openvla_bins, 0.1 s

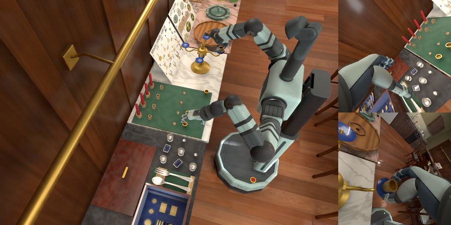R 366 -452 1649, 2 56 83, 80 -50 32, 42, tips 12 12 105, 20 67 105, 5 66 105, -8 34 55. L 122 46 1160, 2 56 83, 93 28 -21, 81, tips 13 10 103, 18 -89 104, 3 -89 105, -11 -90 102. Base. Camera 1344, -2 -56 -83

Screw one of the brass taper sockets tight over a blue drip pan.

128 128 128 128 105 94 134 128 128 128 128 128 128 128 128 128 128 128 128 128 128 128 128 128 128 255 128 128 128 128 128 128 128 128 128 128 128 128 128 128 128
